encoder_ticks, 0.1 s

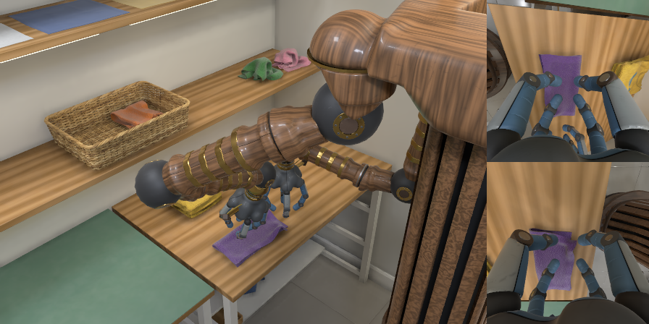R joints -66 1 54 100 -1 -100 -123, 533 -140 102, 0 0 -100, -71 71 0, 60, tips 0 -40 179, 40 0 179, 0 40 179, -40 0 179. L joints 36 64 -128 110 26 -70 -36, 553 74 138, 37 0 -93, 65 71 27, 40, tips 0 30 179, 30 0 179, 0 -30 179, -30 0 179. Torso joints 580. Base. Camera -318 917 1196, 59 -59 -55, -72 -69 -3
1301,2060,2659,3186,2037,906,646,60,0,-40,179,40,0,179,0,40,179,-40,0,179,2460,2779,593,3296,2347,1250,1641,40,0,30,179,30,0,179,0,-30,179,-30,0,179,580,0,0,2048

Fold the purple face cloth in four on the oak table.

1291,2028,2644,3207,2065,902,676,60,0,-40,179,40,0,179,0,40,179,-40,0,179,2460,2779,593,3296,2348,1251,1641,40,0,30,179,29,0,179,0,-30,179,-30,0,179,580,13,0,2048
